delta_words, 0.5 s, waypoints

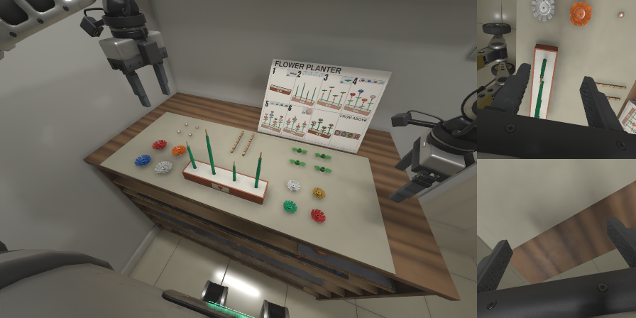R 401 327 228, 0 100 0, 63 0 78, 110. L -209 187 389, 1 100 0, 42 0 91, 58. Base. Camera 468, 0 74 68, 100 0 0

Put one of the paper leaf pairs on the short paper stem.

R right 0 tipaway 0 L right 1 near 1 tipaway 0 B500500646
